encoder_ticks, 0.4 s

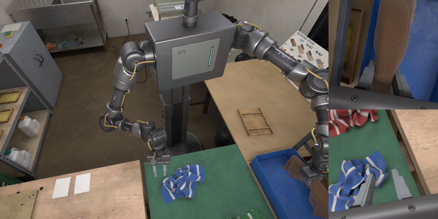R joints 3 32 -40 128 29 -93 33, 428 -270 990, 47 -12 -88, -24 -97 0, 34. L joints 83 25 -117 53 -58 -6 114, 683 395 998, 23 24 -95, -11 -96 -27, 31. Torso joints 942. Base. Camera 737 -310 1864, -61 16 -77, 29 95 -4
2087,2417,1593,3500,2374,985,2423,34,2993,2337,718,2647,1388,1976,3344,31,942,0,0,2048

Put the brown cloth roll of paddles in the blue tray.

2087,2418,1592,3500,2374,985,2424,34,2934,2274,685,2547,1410,1935,3329,26,942,0,0,2048
